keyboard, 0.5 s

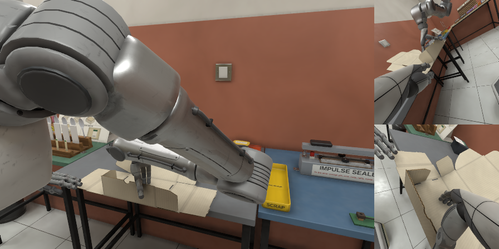R -171 434 691, 4 96 -27, -14 27 95, 104, tips 7 -27 125, 25 127 125, 6 128 126, -11 128 122. L -504 482 710, 24 97 5, -95 24 -17, 40, tips 30 -104 101, 29 -155 104, 5 -166 110, -19 -157 105. Base. Camera 1265, -1 28 96, 100 2 0

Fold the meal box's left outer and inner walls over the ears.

R> middle 1 0 -1 L> d29 f57 s21 i2 q12 l7
